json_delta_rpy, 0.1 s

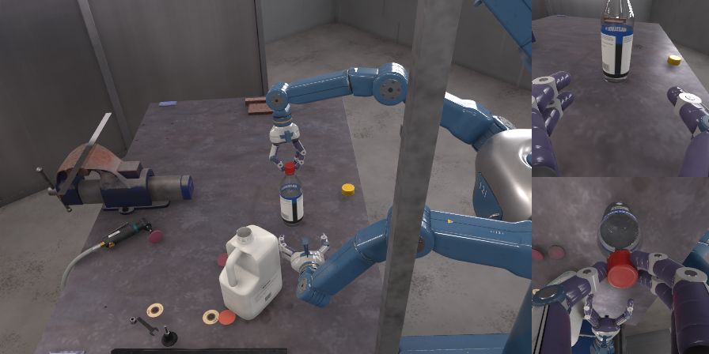R 669 -321 1093, -7 15 -99, -95 -33 2, 23, tips 0 -20 145, 12 18 146, -12 22 146. L 634 -106 973, 10 -97 -21, -99 -10 0, 103, tips 0 60 145, 12 -59 147, -12 -59 147. Camera 637 849 1970, 7 -78 -62, -100 -3 -8

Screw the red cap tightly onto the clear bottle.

{"right": {"grip": 0.07, "thumb": {"thumb_x": 0.0, "thumb_y": -1.3, "thumb_z": 1.0}}, "left": {"position": {"x": -2.4, "y": 1.0, "z": 0.4}, "rotation": {"roll": 0.0, "pitch": 0.0, "yaw": 0.5}, "thumb": {"thumb_x": 0.0, "thumb_y": 1.0, "thumb_z": 0.0}, "middle": {"middle_x": 0.0, "middle_y": -1.0, "middle_z": 0.0}}}
